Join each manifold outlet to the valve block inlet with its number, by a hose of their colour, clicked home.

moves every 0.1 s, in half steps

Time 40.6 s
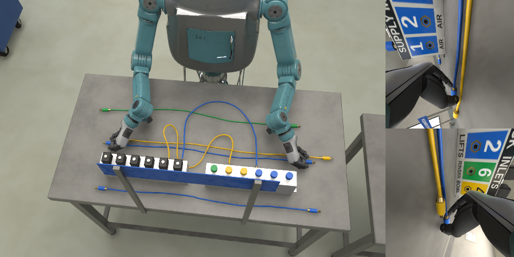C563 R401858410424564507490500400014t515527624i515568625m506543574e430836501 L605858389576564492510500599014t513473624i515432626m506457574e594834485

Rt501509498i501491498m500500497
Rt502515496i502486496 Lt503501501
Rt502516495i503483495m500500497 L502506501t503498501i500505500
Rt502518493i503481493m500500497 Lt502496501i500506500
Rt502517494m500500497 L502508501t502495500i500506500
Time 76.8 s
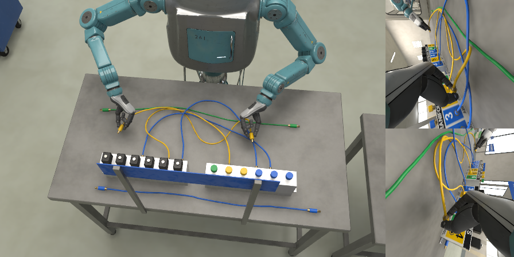C563 R414845422470572437593508465003t516534625i516559626m507545563e383800527 L548844411508564423600499509004t515468624i516441625m506455563e618825500

R486510427490466491500t501516494i503482493 L463514410499528502500t502489497i502510497e485482406
R483510420490468491500t501514495i503484494 L471514404500524500500t502487496i502512496e476480410
R487512415490468491500t500509497i502489497 L475514405500520500500t502485495i501513495e469480414
R493512423493478494500i502490497 L482512418500514500500t502484495i502515495
R497514439497488497500 L491512437500508500500
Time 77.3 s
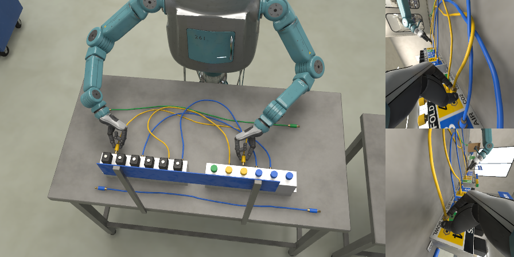C563 R411848401492568428599499488004t515533624i516559626m507545563e390808509 L541848387494564423600499491004t515467624i516442625m506455563e612820478

R496508462t500509498i501490497 L496508462
R497504480 L499504481t502489497i501510496
R498500493499500502500 Lt501494499i500506498
L499500498
R500500500 Lt501493498
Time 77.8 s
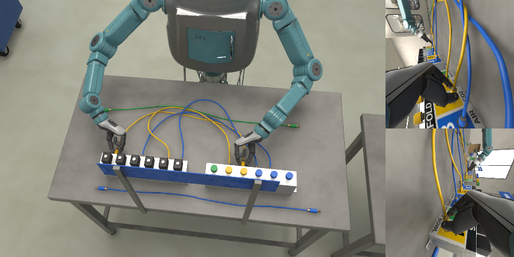C563 R411849397493568427599499490004t515533625i516559626m507545563e394810502 L540849384493564423600499490004t516468624i516441626m506455563e609819474

L500500500
hold
hold
R501500498 L501502498
R501498496 L499502496
R502498494 L498502493
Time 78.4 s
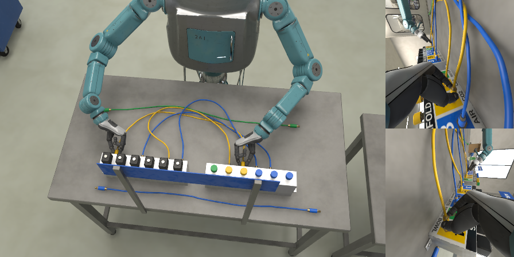C563 R411849397493568427599500490004t515533625i516559626m507545563e394810502 L540849383493564423600499490004t516467624i516441626m506455563e609820473

R500498492 L498500491
R499500489 L497500489
R499500489 L497500489
R500500494 L500500492
hold
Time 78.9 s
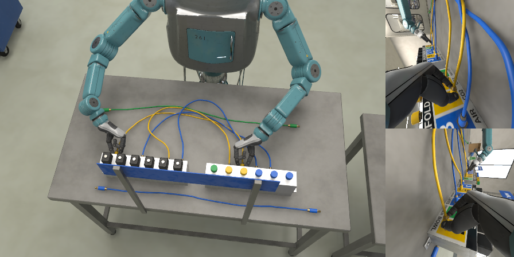C563 R411849395493568427599500490004t515533625i516559626m507545563e395810500 L540850381493564423600499490004t516467624i516441626m506455563e607819472

Rt501511496i502488496 Li501508497
Rt501509497i502490497 Lt501491498i502509497
R499500498t501511496i502488496 L501500498502500501500t501487496i502513495
R497502495496498501500t501516495i503483494 L500498494506502500500t502478492i504521491m500500501
R496504491494496500500t501517494i503482493 L501496488511504499500t503470486i505529485
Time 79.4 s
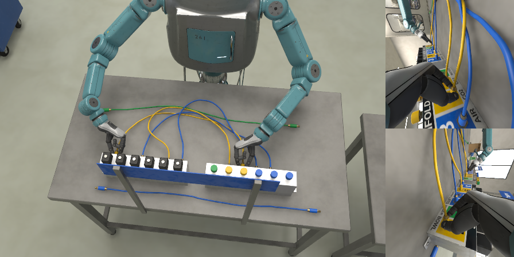C563 R411849394493567426600500490003t515534624i516559626m507545563e395810500 L540849381493565424599499490003t516467624i518442625m506455563e607819471

R494504484494494500500t501520493i503479492 L501496482509506498500t503468485i504531484
R494500477496492501500t502524491i504476490 L500496477504510499500i502532483
R493498475498490499500t502527489i505473487 L502496471502510501500i504532483m500500499
R493496473500492500500t502529487i506470485 L502496471500508500500t503470486
R492496471498492501500t502532485i507467483 L503496470498508499500
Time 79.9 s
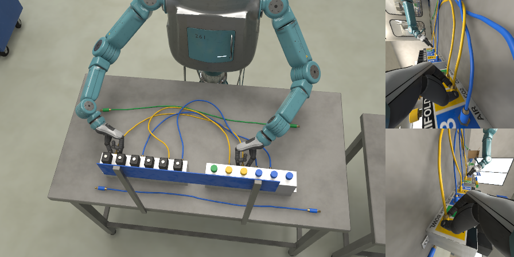C563 R410849392499566425600499498002t517535624i516559626m507545563e398810494 L540848378487569429598499482002t519465623i517441625m506455563e605816466

R492498469498494501500t502533484i507465481 L504498466498506501500
R493502475498496499500 L504502470498504501500
R494502477 L505502476
hold
hold
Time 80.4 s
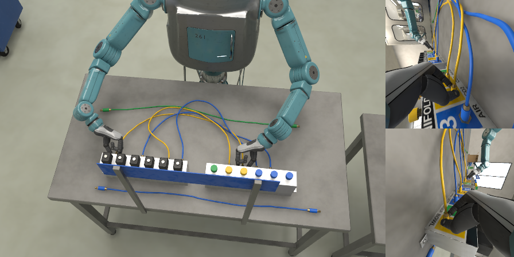C563 R410848391503566425600499503001t519536623i516560626m507545563e399809491 L540848377484569430597500477001t521464623i517441625m506455563e603815464

R498502491 L501502490
R501502504 L499502504
R500502506 L500502506
R500500506 L500500506
R500500506t501526489i506470486m500501499 Lt499476490i505527487
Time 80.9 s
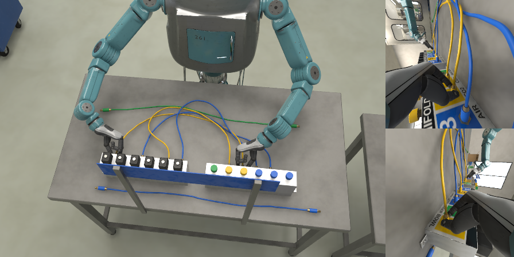C563 R410849391502565424600499502001t518536624i516559626m507545563e398810494 L540849377485568429598499478001t519465623i516441625m506455563e605816466

Rt500519493i504476490 L501500504
Rt501523491i505473488 Lt500477491i505526488
Rt502527489i506470486 Lt500476490i505527488
R499498502500500500500t502530486i505467483 Lt501473487i506530485
hold
Lt501473488
hold
R499498502
hold
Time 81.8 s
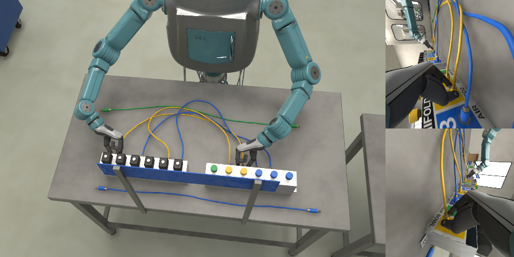C563 R410848391502565424600499502002t518536624i516560626m507546562e398810494 L540849378485568429598499478002t519465623i516441625m506455563e605816466

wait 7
Rt502517494i503481493 Lt501484494i503517493
Rt500502500i500498500 Lt500499500i500502500
Rt500499500i500501500 Lt500501500i500499500
R500500500t499499500i499501500 Lt500501500i500499500
Rt500498499i500501499 Lt500501499i500499499
Rt500498499i500501499 Lt500502500i500498500
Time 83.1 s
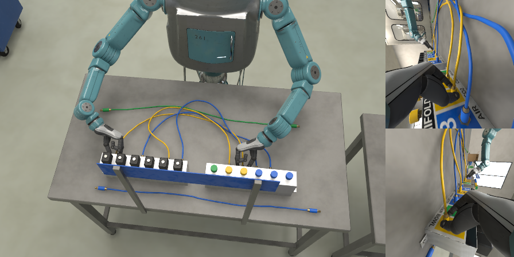C563 R410848392502565424600499502006t518533624i516563626m507546562e398810494 L540848378485568429598499478006t519468623i515438626m506455563e605816466

Rt499492500i500507499m500498503 Lt499507500i500493499m500500502
Rt498493500i499507499m500499504 Lt498506501i500494500m500501507
Rt498496501i499504500m499500507 Lt497504501m500500506
Ri499500500m499500506 Li500499500m500500505
R501492504501504498500 L501486502498498501500m500499504
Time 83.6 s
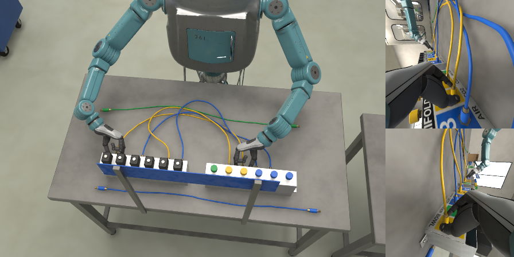C563 R410848392502565424600499501015t516526625i515569626m506544569e398810494 L540848378485568429598500478015t516474625i515432625m506456569e605816466

R499476512502510492500t499500500m500500502 L507456506494490505500t499500500m500500502
R494462521501518488500m500500502 L513428514493482510500m500500502
R492456529498524487500m500500502 L515412519490476512500m500500502
R493462533498528487500m500500502 L519420526488472511500
R490474537499530487500m500500502 L526440532489468509500m500500502
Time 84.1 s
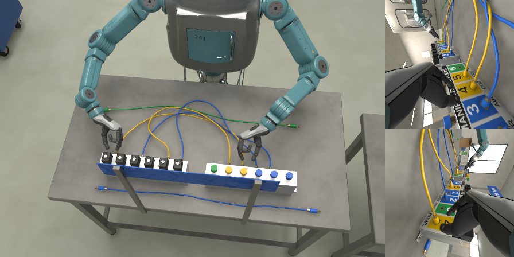C563 R408839398493565424598489481015t515526624i515568626m506544572e392809506 L544829383494561421600507498015t515474625i516432625m507456573e613814472

R488484540499532489500m500500502 L533462537490466507500
R490488543496532491500 L535474537490464505500
R490490543496532493500m500500501 L536484540490462505500e492544558
R488494542498532493500m500500501 L536490540491462504500e480550561
R488496542500532494500 L538494540493462504500
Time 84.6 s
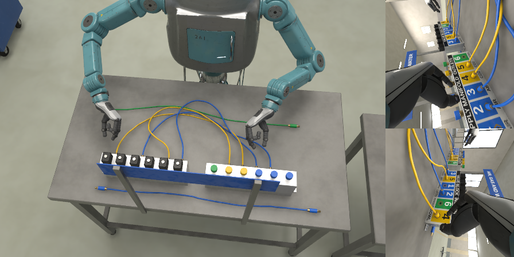C563 R405836409477564427588482456015t515526624i515568626m506544574e384802523 L554824392516555418596512527015t515474625i516432625m507456574e615823486

R494496544498530493500 L539496538493462502500
R496496543498530493500 L539498538493462502500
R490496541500532494500e535558554 L539498538493462502500
R484498541501534496500i500499500 L539498538496460501500
R484500541502534499500 L539500538500460500500
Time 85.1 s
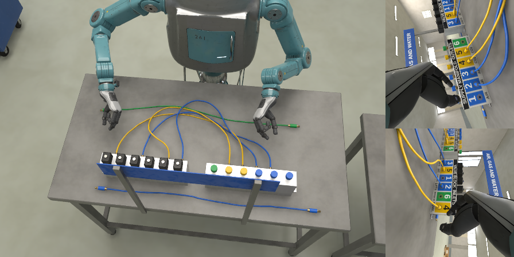C563 R402835422459566437569477431014t515526624i515568626m506544574e389810537 L567823404545551427578518560015t515474625i516432625m507456574e606833500

R486502542504534499500 L539500538502462501500
R488500540504534499500 L539502538502462501500
R489502538506534502500 L538502536504462501500
R489504538505534504500 L538502534506462502500
R489504538507532504500 L538504534508462500500
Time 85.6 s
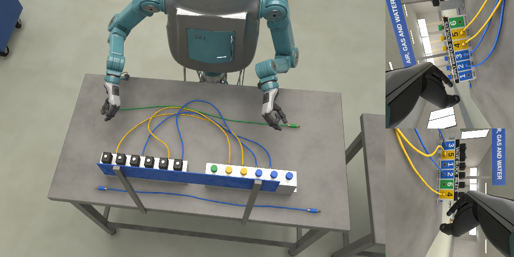C563 R398836433442568455545481413014t515526624i515567626m506544574e404825543 L578823414566554448553516584015t515474625i516432625m507456574e595839507

R490504537508532502500 L538506536508462500500
R490504537508532502500 L538510534510462503500
R489506538510532503500 L540516534510462503500
R489510538512532503500 L542530535512464503500
R487514538512530503500 L542554535515468506500
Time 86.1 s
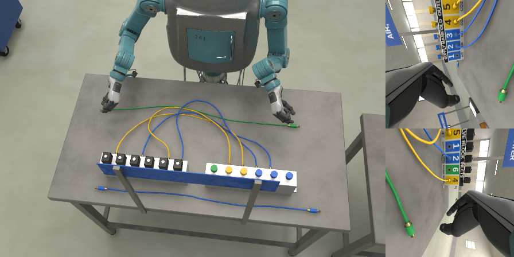C563 R394838445431569480518490402014t515526624i515567626m506544574e415832544 L590829425577560478521508597015t515474625i516432625m507456574e586842509

R487518538513526504500 L539566532514474508500e506500531
R489522532514520502500 L532562526512480508500e513498529
R493518523512514501500 L522548517509488507500
R496512513508508500500 L510530509505494504500
R498506506 L503516503
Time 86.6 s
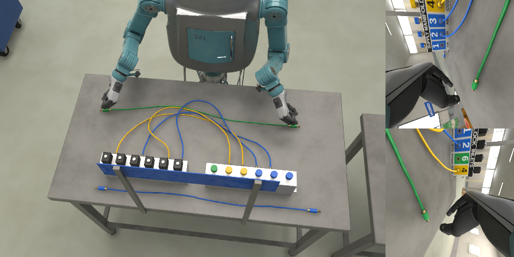C563 R392842452428569496504499400014t515526624i515567626m506544574e419834543 L596841431575565493508501600015t515474625i516432625m507456574e587842516

L502506501502498501500
R499502502502500501500
hold
R498500499
hold
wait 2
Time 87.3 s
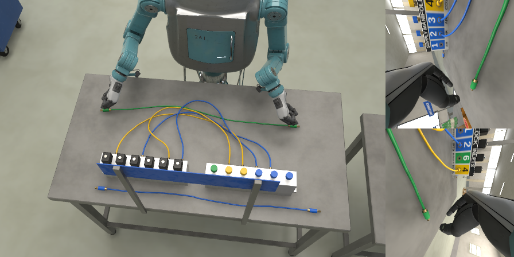C563 R392842452428569497504500400014t515526624i515567626m506544574e419834543 L596842431575566495507500600015t515474625i516432625m507456574e586842516

R504532499498498506500 L494532500499504498500
R508564500499496512500 L489564501499506496500
R508570502499496510500 L491570502
R504558501 L498558501
R502542501 L500542500
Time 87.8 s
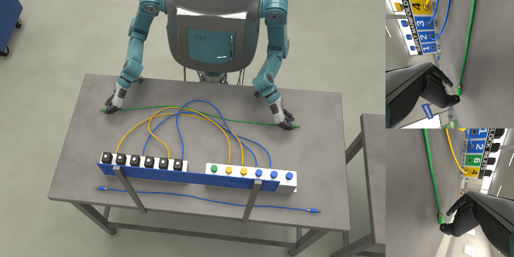C563 R393855452424565495506500400014t515526624i515567626m506544574e425835549 L595855431577564493510500600015t515474625i516432625m507456574e587841523

R500526500500500500500 L500526500
R500512500 L500512500
hold
Rt501500500
Li500501500
Rt501503500i500496500 Lt501497500i500502500
Rt501505500i501494500 Lt501495500i500504500
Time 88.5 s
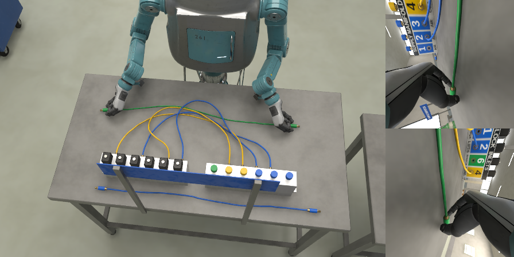C563 R393858452424564495506499400013t514527624i515567626m506544574e426835549 L595858431576564492510500600013t515473625i515433625m507456574e587841524

Ri501493500 Li500505500
Rt501505500i501492499 Lt501495500i500505500
Rt501505500i501492499 Lt500495500i500505500
Rt501505500i501492499 Lt500495500i500505500
Rt501501499i501497499 Lt501495500i501506500
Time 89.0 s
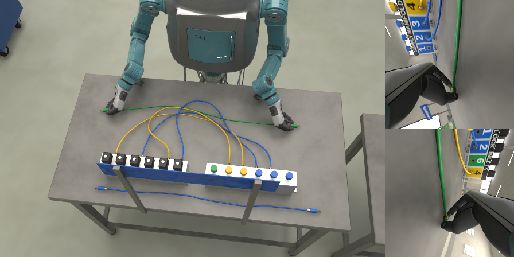C563 R393858452424564495506499400005t515532625i515560626m506544574e426835549 L595858431576564492510500600005t514467625i515438626m507456574e587841524

Rt501510497i502488496m500500498 Lt501495498i501505498
Rt503519493i504479492m500500497 Lt502486495i503515495m500501498
Rt503525490i505474488m500500497 Lt503477490i504523490m500500497
Rm500500497 Lm500500497
Ri505474488m500500497 Lt502480492i504521491m500500497
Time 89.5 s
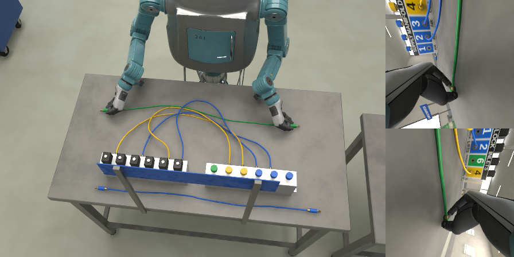C563 R393858452424564495506499400002t515534624i516559625m506544570e426835549 L595858431576564492510500600001t515464624i515440625m507456571e587841524

Rt503524490i505474488m500500497 Lt501484494i503518493m500500497
Rm500500497 Lt502482493i504520492m500500497
Lt502479492i504522491m500500497
Rm500500497 Lt503476490i505525489m500500497
L498502499i504525489m500500497
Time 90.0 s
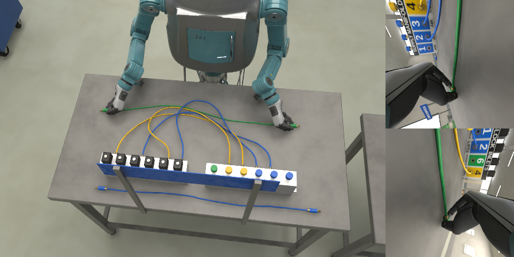C563 R393858452424564495506499400002t515535624i516559626m507544566e426835549 L595858431576564492510500600002t515465624i515440625m507456566e587841524

Rm500500497 Lt502483494i503518493m500500497
Lt501490497i502511496m500500497
R502488501505498497500t503521492i505476490m500501498 L496484499500504500500t501488496i502513495m500499498
R502460499509492496500t502520493i504478491 L488456499500510500500t502486496i503515495
R507432491512484493500t502516495i503482493m500501499 L478432496500518500500t501492498i501509498e516498480
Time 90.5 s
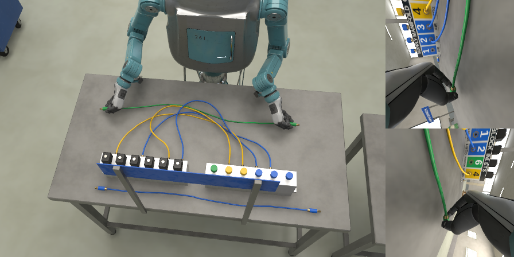C563 R393853451425566495510503401003t515534624i516559626m507545563e423835548 L593852430576564489515500599003t515465624i516440625m507455563e587841523

R514420487515480492500t501509497i502488496m500500499 L466418494500524500500i501508498e517500470
R520426481517476492500t501508498i501490497 L451426490500528500500t501492498e510500465
R528446475516472494500t501510497i502488496 L435448486500532500500t501492498e499502466
R531466471516470496500t502513496i502487495 L426468483502536501500
R536480469513468498500t501508498i501492498 L420482483502536501500t501493498
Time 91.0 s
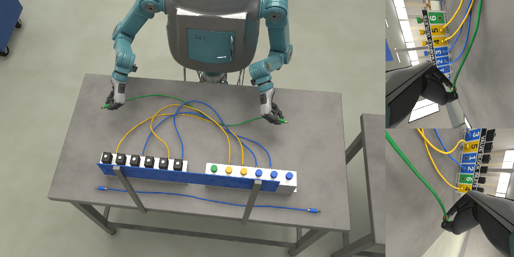C563 R400838445431571487535516408004t515533624i516558625m507545563e408829536 L577838426569564468543499590004t515466624i515440626m507455563e589841515

R539488467511468497500 L416490482500536500500
R539492467509468496500 L416494482500536500500i501507498
R539494465507468496500t502508498 L416496480502536501500
R540496464503466497500 L414498480501536502500
R539498465501466498500 L414500480501536502500
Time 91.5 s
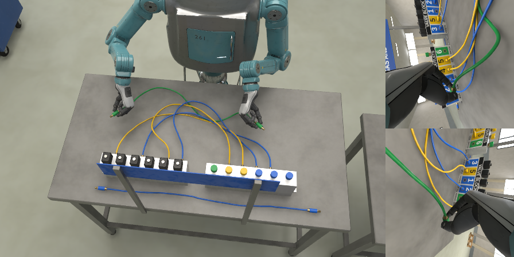C563 R411836435439574471561521424004t515533624i516559626m507545562e403826526 L553836421555565447570499572004t514466624i515440626m507455563e585842507

R539500467497466497500 L414500480502536501500
R539502467493466496500 L412502479500536500500
R539504465491466495500 L412504479499536502500
R537506467490468497500 L413506477501536502500t502492498
R533506466488468497500e502500492 L415508476501536502500t503491497i502509497
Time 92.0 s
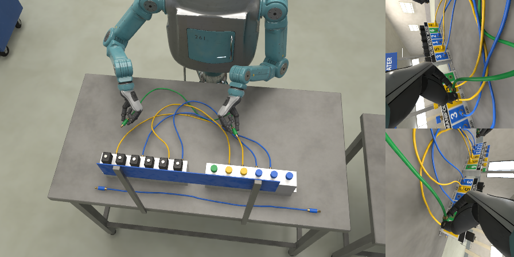C563 R422837425453572450582515444005t515533624i516559626m507545562e401824522 L529837414535565433589499545004t514466624i516440626m507455563e581841497

R528510462489468495500 L425510472501536502500t503489496i502511496
R523516457489468495500 L437512465500536500500t503487496i502512496
R514520452490468493500 L453518455500536500500t503485495i502513495
R505524447488468492500t501509498i502491497 L469526447502536501500t503483495i502514495
R496528441488468492500t501511497i502489496 L484530439501538502500t504483494i502515494
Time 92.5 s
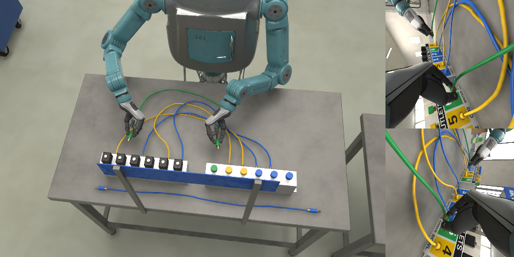C563 R426842412475568432595505470004t515532625i516558626m507545562e400823518 L514842403511566426599498513003t514466624i516441625m507455563e582836484

R490534433488468490500t501513496i502488495e507494454 L495534430501538502500
R488530432490472493500t502515495i502486495e516498444 L502530428499532502500t503483494
R492524440495480496500t502513496i502488496 L502524434500522500500
R494516457498488499500t502514495i502487495 L502518451500514500500
R497510474498492499500t502512497i502488496 L500510471499508502500
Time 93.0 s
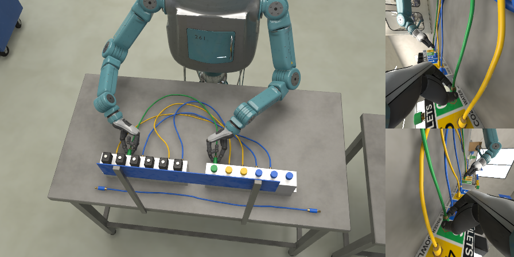C563 R425849396491565424599500488004t515533624i516559626m507545562e403821504 L513849387494566425600499491003t516465624i516440625m507455563e588827470

R499504489t501507498i501492497 L501504488t501489497i502510497
L501500496500502500500t500493498i501506498
R500500500t501508498
Ri501492498
L500500500
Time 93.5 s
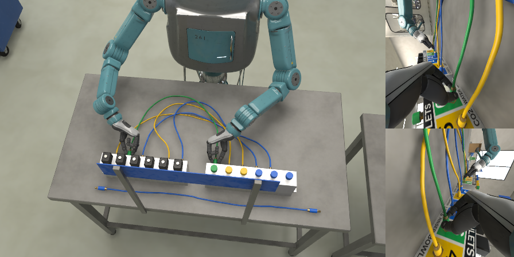C563 R425849395492565424599500490004t515533624i516559626m507545562e404821502 L513849386493566425599499490004t515466624i516440625m507455563e588826469

hold
hold
R501498496 L501500496
R500498492 L500498492
R499500487 L499498487
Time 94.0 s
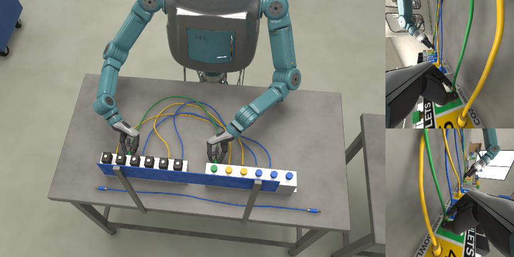C563 R425849394492565424599500490004t515533624i516559626m507545562e405821502 L513849385493566425599499490004t515466624i516440625m507455563e588826468

R500500485 L498498487
L498500491
R499498496
Rt500509498i501491497 Lt500491497i501509497
Rt500508498i501492497 Lt500490497i501511497
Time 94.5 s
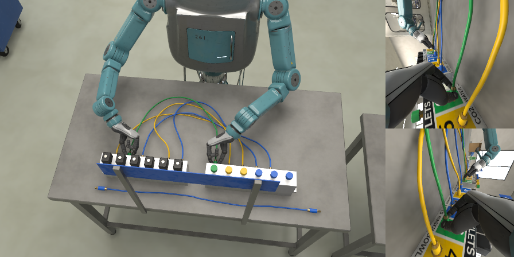C563 R425849393492565424599500490004t515533625i516559626m507545562e405821500 L513849384493566425599499490003t516466624i516440625m507455563e587825467

Rt501512497i502488496m500500501 Lt501485495i503515495
R497500495500498500500t501519493i503481493 L500500494t502476490i504523490m500500501
R497500489500496500500t502528488i505473487 L499500489t503468485i506531484
R495500482498492499500t503531486i506470485 L499500483502504501500t503468485
R494498477498490499500t503533484i507467482 L498498477502508501500i501531483m500500499
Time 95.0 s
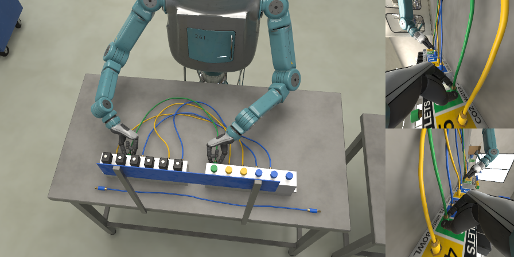C563 R424849391496564424600499494002t516535624i516558626m507545563e406820498 L513849383491567426599500488002t516464624i517441625m507455564e587824466

R493498475500490500500 L503496470500510500500
R493496473499492502500t502532485 L504498470498510499500
R494498471498494501500m500500499 L507498467498508499500
R492498469498494499500 L508498465498506499500
R492500471498496499500 L507500467
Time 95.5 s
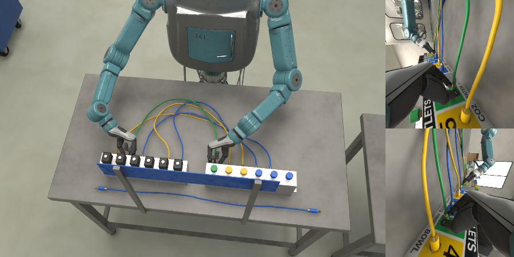C563 R424848389502565424600499502002t519536624i516559626m507545562e407817492 L512848381485568428598500479000t522463623i516440625m507455563e587821462

R493502475 L507504469
R495502476498500501500
hold
hold
R498502487 L507506483
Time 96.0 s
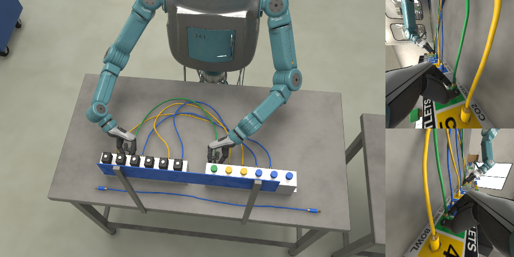C563 R424848389503565424600500503001t519536624i516559626m507545562e407817491 L513848380485567428598500479000t523462623i516440625m507455563e587820462

R499500496 L509508492
R499500496 L510508488498500499500
R499500496t501531485 L509506482
R500500494 L509504476
L508504471
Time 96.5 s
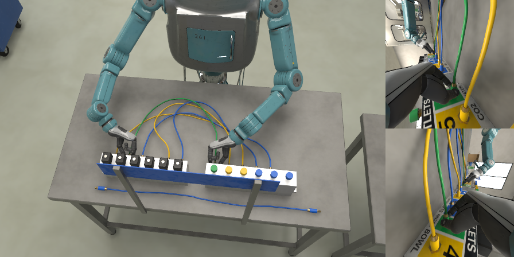C563 R424848390502564424600500502002t519536624i516559626m507545562e407818492 L513849380484567428598500478000t523462623i515439625m507455563e588821462

L509504469
L511504468
hold
hold
hold
L505502489t497486495i503518494
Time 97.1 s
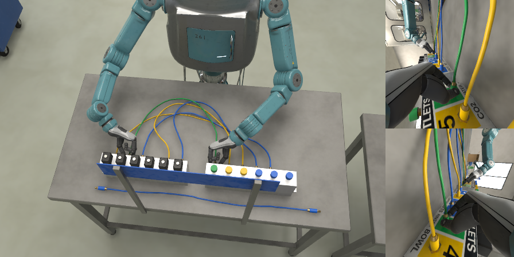C563 R424848390502564423600500502002t519536624i516559626m507545562e407818492 L513849380483567428597500477000t524461623i515438625m507455563e588820462

L500502506498494499500t500501500i500501500
L498504516498490499500i500499500
L498506522500488500500t500501500i500499500
L496506528500486500500
L497502526500486500500
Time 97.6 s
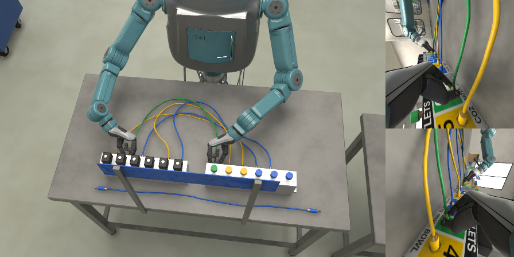C563 R424848390502565424600500502002t519536624i516559626m507545562e406818493 L513849384490567426599499486004t523464623i515436626m507455563e589824466

L498500516t500499499
Lt497503500i500501499m500500502
Lt496504501i500501500m500500504
Lt496504501i500501500
Lt496503501m499501506
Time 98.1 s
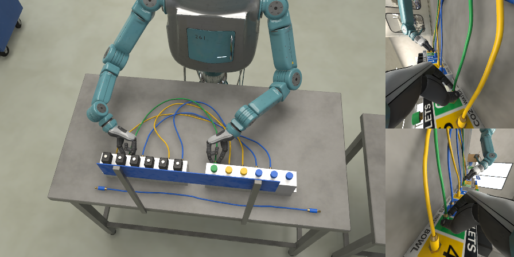C563 R424848390502565424600500502002t519536624i516559626m507545562e406818493 L513849386493567426599499490006t520467624i515437625m507455566e589825468

Lt496502501
L501502498m500499504
Lt498501500m500500502
Lm500500502
Lm500500502
Lm500500502
hold
L498502499t500496500i501505500m500501502
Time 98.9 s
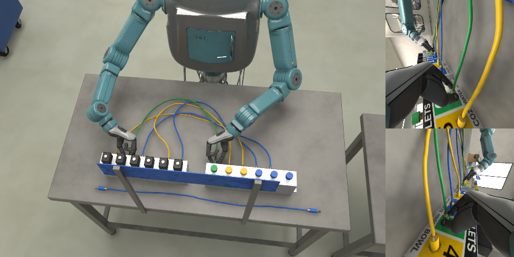C563 R424848390502565424600500502002t519536624i516559626m507545562e406818493 L513849386493567426599499489008t516469624i515437625m506456573e589825468

L498504501
L497504503t499496500i500505500
L499502502t499496500i500505500
Lt500496500i501505500
Lt500499500i500502500
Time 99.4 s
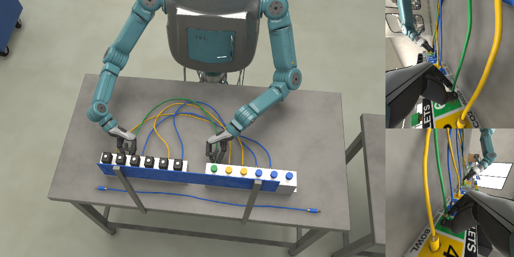C563 R424848390502565424600500502002t519536624i516559626m507545562e406818493 L513850387493567426599499489000t515465625i516443626m506457574e589826468

Lt501494498i501506497m500500499
Lt501488496i502512495m500500497
L501500498t502484494i503515494
L499498496t502484494i503516494m500500497
L500496492m500500497
